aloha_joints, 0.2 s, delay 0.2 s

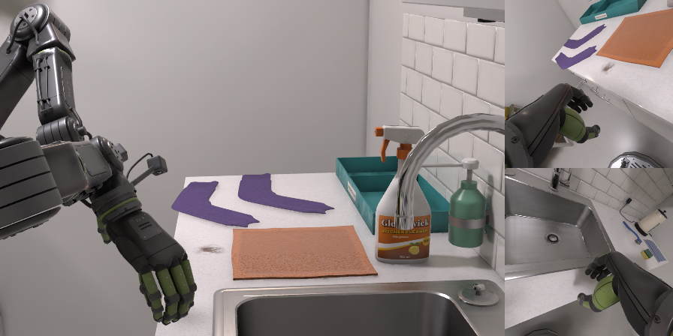R joints 118 32 -106 120 -100 99 -50, 435 -147 1004, 3 6 -100, 69 -72 -2, 40, tips 15 19 124, 21 75 125, 4 74 125, -12 75 122, -28 77 110. L joints 146 27 -130 137 99 -83 151, 344 187 1001, 4 -3 -100, -50 -86 1, 40, tips 15 -20 125, 21 -74 125, 4 -74 125, -12 -75 122, -28 -77 110. Torso joints 369. Base. Camera 454 -1062 1438, 11 96 -25, 99 -12 -2
[2.547, 0.476, -2.276, 2.393, 1.727, -1.441, 2.632, 0.41, 0.015, -0.020, 0.125, 0.021, -0.074, 0.125, 0.004, -0.074, 0.125, -0.012, -0.075, 0.122, -0.028, -0.077, 0.110, 2.052, 0.567, -1.843, 2.098, -1.739, 1.736, -0.866, 0.42, 0.015, 0.019, 0.124, 0.021, 0.075, 0.125, 0.004, 0.074, 0.125, -0.012, 0.075, 0.122, -0.028, 0.077, 0.110, 0.369, 0.000, 0.000, 0.000]

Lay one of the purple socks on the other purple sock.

[2.547, 0.477, -2.276, 2.393, 1.727, -1.441, 2.632, 0.41, 0.015, -0.019, 0.125, 0.021, -0.074, 0.125, 0.004, -0.075, 0.125, -0.012, -0.075, 0.122, -0.027, -0.077, 0.110, 2.052, 0.567, -1.844, 2.098, -1.739, 1.737, -0.867, 0.42, 0.015, 0.019, 0.124, 0.021, 0.075, 0.125, 0.004, 0.074, 0.125, -0.012, 0.075, 0.122, -0.028, 0.077, 0.110, 0.369, 0.019, 0.068, -0.008]
